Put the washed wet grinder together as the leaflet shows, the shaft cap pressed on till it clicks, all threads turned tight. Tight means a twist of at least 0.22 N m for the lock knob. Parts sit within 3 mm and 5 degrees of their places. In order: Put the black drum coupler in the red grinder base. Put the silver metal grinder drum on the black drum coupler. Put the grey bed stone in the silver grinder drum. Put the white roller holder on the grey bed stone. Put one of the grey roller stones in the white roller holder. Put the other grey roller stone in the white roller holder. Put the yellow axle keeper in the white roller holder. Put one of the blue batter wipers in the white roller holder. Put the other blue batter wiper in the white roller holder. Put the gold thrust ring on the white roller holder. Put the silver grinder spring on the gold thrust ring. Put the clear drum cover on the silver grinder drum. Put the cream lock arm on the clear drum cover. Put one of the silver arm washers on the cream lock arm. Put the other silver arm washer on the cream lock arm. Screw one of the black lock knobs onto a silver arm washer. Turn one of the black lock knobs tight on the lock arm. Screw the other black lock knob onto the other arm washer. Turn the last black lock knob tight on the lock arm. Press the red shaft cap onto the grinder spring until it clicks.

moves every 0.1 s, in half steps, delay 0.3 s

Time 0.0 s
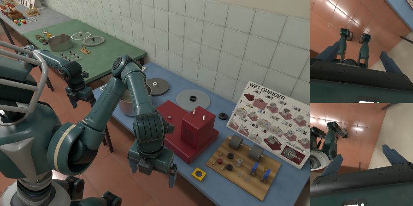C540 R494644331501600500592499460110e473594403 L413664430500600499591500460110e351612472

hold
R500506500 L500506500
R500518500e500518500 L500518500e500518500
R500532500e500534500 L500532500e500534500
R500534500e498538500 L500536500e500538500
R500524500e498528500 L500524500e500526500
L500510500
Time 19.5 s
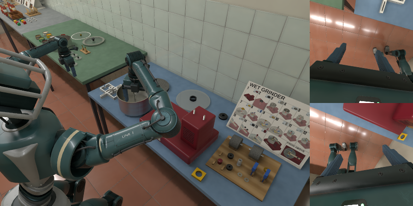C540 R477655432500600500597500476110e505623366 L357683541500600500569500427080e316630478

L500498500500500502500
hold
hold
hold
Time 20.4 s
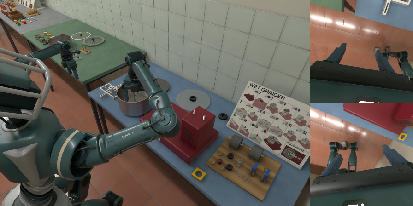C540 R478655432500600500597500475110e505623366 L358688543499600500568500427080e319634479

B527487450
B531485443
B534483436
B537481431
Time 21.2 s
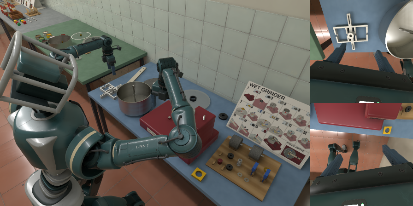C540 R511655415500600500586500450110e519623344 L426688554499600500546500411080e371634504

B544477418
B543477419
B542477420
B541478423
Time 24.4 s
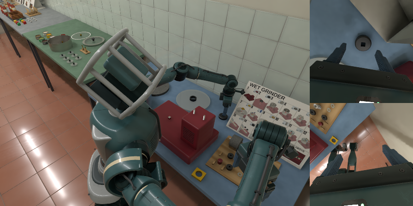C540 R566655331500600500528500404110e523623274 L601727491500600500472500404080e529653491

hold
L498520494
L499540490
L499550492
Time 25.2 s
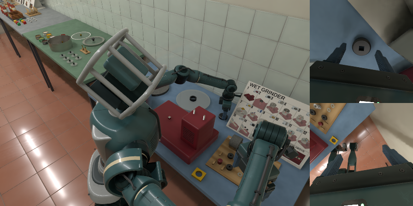C540 R566655331500600500528500404110e523623274 L601735489500600500472500404080e530657489

L500502500
L500502500500500500460
L500502500500500500460
L500502500500500500460
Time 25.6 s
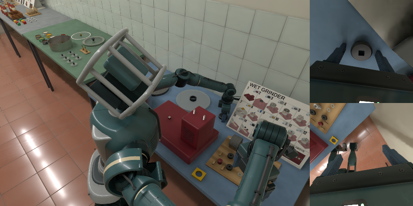C540 R566655331500600500528500404110e523623274 L601740489500600500472500404080e530660487

L500502500500500500460
L500502500500500500460
L500502500500500500490
L500502500500500500490
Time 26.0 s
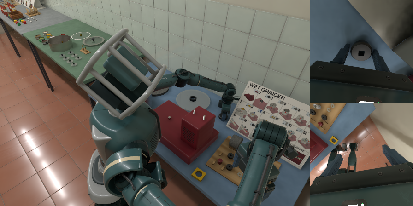C540 R566655331500600500528500404110e523623274 L601740490500600500472500404058e530660487

L500502500500500500490
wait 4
L500470500e497476510
L500438500e497458518
L500410500e490444523
L496402496
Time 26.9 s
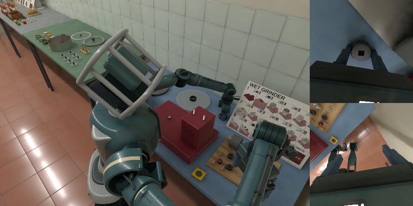C540 R566655331500600500528500404110e523623274 L601739489500600500472500404054e531660487

L491402485500506500500
L482408468500514500500
L472420450500522502500
L465428435500528502500
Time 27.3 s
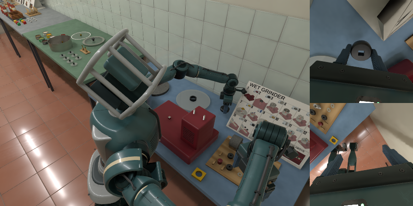C540 R566655331500600500528500404110e523623274 L601721489500600500471500404054e528650492

L462432427500532502500e483454511
L462432427500532500500
L462432427500532500500
L462434427500532502500
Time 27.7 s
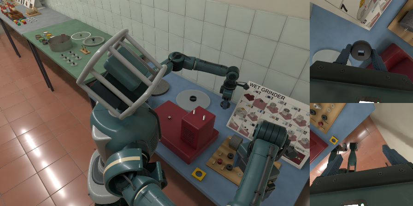C540 R566655331500600500528500404110e523623274 L595704477500600500455500411054e524640497

L460432425500534502500
L460434425500532502500
L460440427500532502500e501466484
L460446425498534502500e504466480
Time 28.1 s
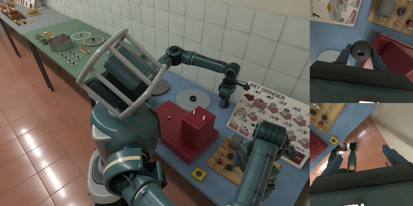C540 R566655331500600500528500404110e523623274 L587689461500600500435500424054e522632497

L460456423498534500500
L458466420500534500500
L456472420500536500500
L456476418500536500500
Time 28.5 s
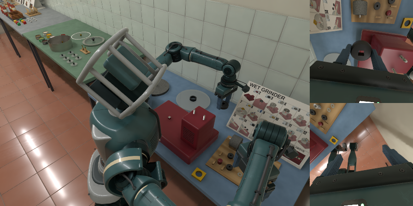C540 R566655331500600500528500404110e523623274 L579677445500600500418500442054e522625494

L456484418500534502500e517484463
L458492420500534502500e517482459
L458494420500536500500
L456496420498536500500
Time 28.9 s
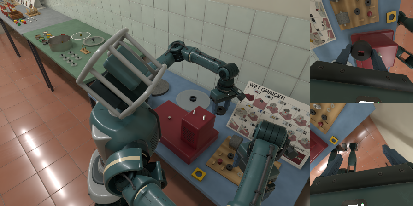C540 R566655331500600500528500404110e523623274 L570671427500600500406500465054e525621488

L458496420498534500500
L458496420500534500500
L458496420500536500500e517488439
L460498425500532502500e513488443
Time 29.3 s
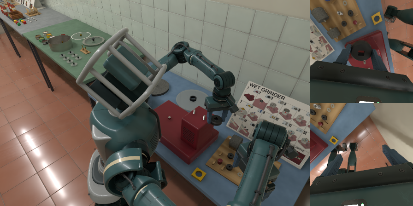C540 R566655331500600500528500404110e523623274 L561670410500600500400500491054e529618479

L474496454500520502500
L491498483
hold
hold
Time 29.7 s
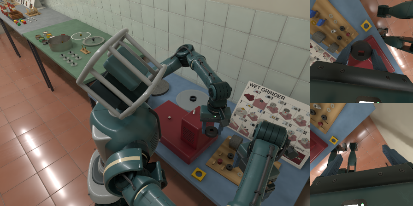C540 R566655331500600500528500404110e523623274 L553669394499600500401499515054e533616467

hold
hold
B500500503
B500501510
B500502521
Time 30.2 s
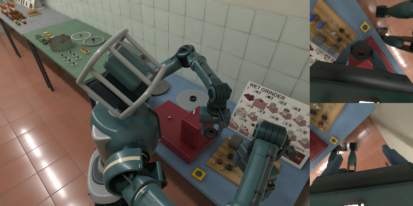C540 R566655331500600500528500404110e523623274 L553669393499600500401499516054e534616465

B500503533
B499504544
B499505553
B500506561
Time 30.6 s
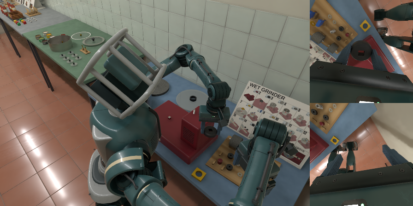C540 R568655335500600500531500405110e526623277 L552669396499600500401499513054e531616467

B500506568
B499507573
B499507577
B499507579
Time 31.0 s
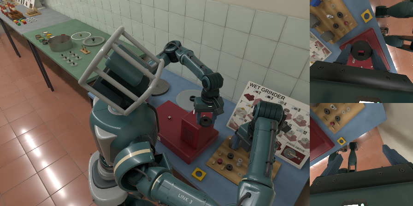C540 R574655354500600500545500411110e542623290 L549669412499600500400499498054e518616479

B500507580
B500507578
B499507575
B499507570
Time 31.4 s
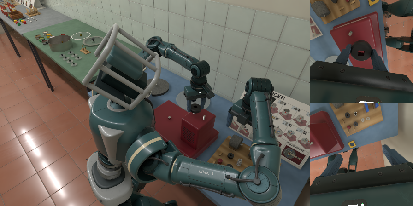C540 R578655384500600500564500423110e561623314 L541669435499600500403499476054e495616493

B499506564
B500505557
B500504548
B500503538
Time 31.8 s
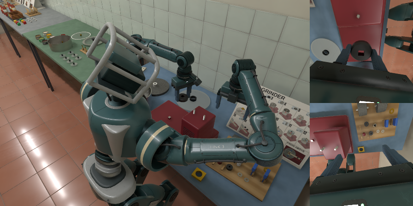C540 R575655413500600500579500439110e574623342 L528669455499600499411499455054e470616501

B500502526
B500501515
hold
hold
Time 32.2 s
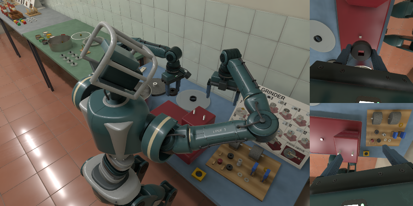C540 R570655432500600500588500452110e580623361 L517669466499600499419499442054e452616503

hold
hold
hold
L502540498500502500500
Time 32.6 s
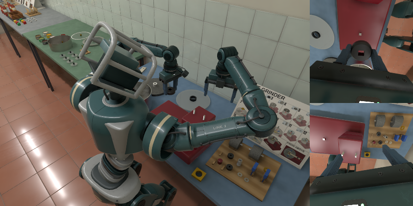C540 R569655435500600500589500454110e580623364 L515669468499600499420499440054e449616503

L506578494
L508596495500502500500
L506592494500504498500e515538507
L505584492e514534505
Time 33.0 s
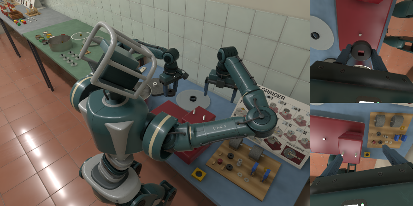C540 R569655435500600500589500454110e580623364 L515674467499600500420499440054e450617504

L504572494e514532503
L502556496e510526503
L500538500
L500518500
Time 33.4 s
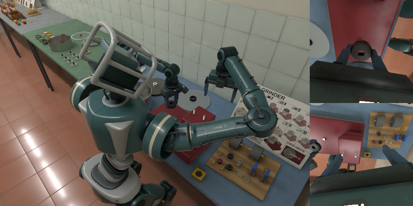C540 R569655435500600500589500454110e580623364 L516693466499600500419499442054e454626506

hold
hold
hold
L495518510500502500500
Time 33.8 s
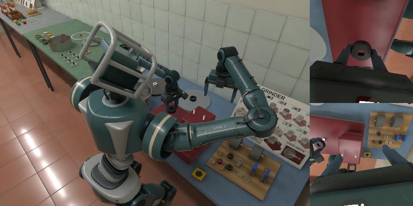C540 R569655435500600500589500454110e580623364 L516700466500600500419499442054e455630506

L491538517
L488548521
L491546517
L493546509
L498544504
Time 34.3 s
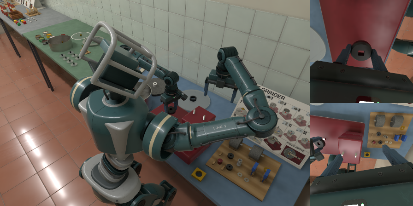C540 R569655435500600500589500454110e580623364 L515706468499600500418499443054e454634508

L500532500e506512498
L500522500e504506498
L500514500e504506498
L500512500e504506498
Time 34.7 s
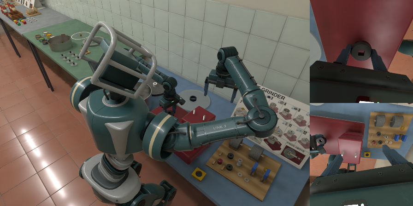C540 R569655435500600500589500454110e580623364 L514714470499600500418499443054e454638509

hold
hold
hold
L500502500
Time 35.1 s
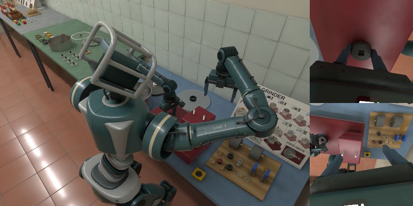C540 R569655435500600500589500454110e580623364 L514717470499600500418499443054e454639508

L500498500
hold
L502500500
L500502502
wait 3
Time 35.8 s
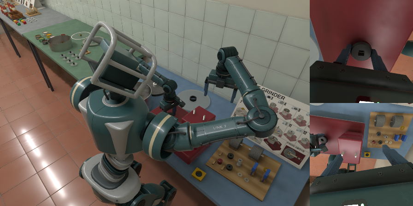C540 R569655435500600500589500454110e580623364 L514717470499600500418499443054e454639508

L500500498
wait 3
L502500500
L502502500
L500504500
L500508500
hold
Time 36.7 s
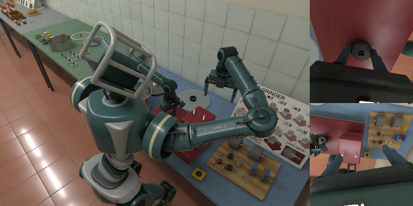C540 R569655435500600500589500454110e580623364 L514717470499600500418499443054e455639508

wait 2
L498502500
L498498500
hold
L500500500
L500502500
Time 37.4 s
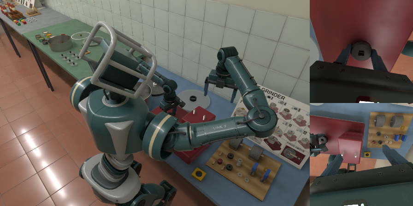C540 R569655435500600500589500454110e580623364 L514717470499600500418499443054e455639508

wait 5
L502500500
L502500502
L500500502
hold
L498500500
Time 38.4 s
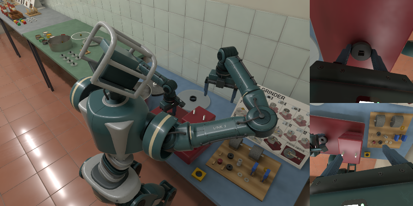C540 R569655435500600500589500454110e580623364 L514717470499600500418499443054e454639508

hold
L498500498
hold
L502500498
hold
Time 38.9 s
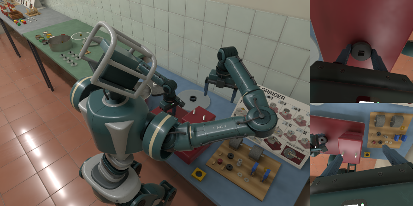C540 R569655435500600500589500454110e580623364 L514717470499600500418499443054e454639508

hold
L502500500
L502500502
hold
L500500504500500500500
L498502504
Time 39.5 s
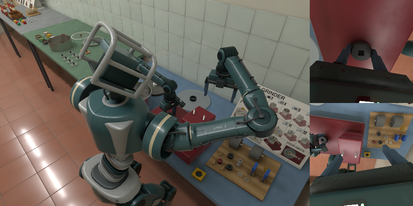C540 R569655435500600500589500454110e580623364 L514717470499600500418499443054e455640508

L500504502
L500506500
L500506500
hold
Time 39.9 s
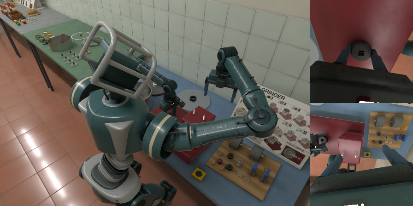C540 R569655435500600500589500454110e580623364 L514718470499600499418499443054e454640508

hold
hold
L500504500
L500508500
L500510500
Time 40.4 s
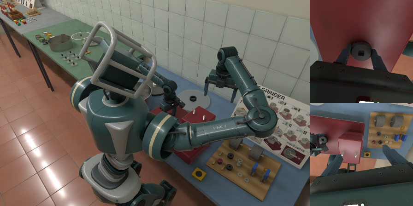C540 R569655435500600500589500454110e580623364 L514719470499600500418499443054e455640508

L500508500
L500506500
hold
hold
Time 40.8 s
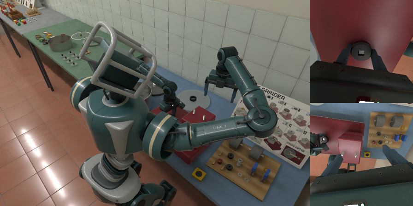C540 R569655435500600500589500454110e580623364 L514720470499600499418499443054e455641508

hold
L500500500500500500518
hold
hold
hold
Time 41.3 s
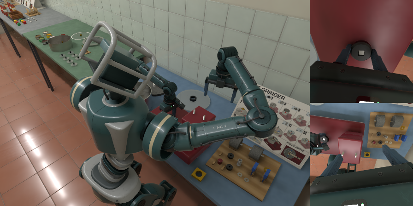C540 R569655435500600500589500454110e580623364 L514721470499600500418499443054e455642508

hold
hold
L500488500
L498472500500500500470
L494448506
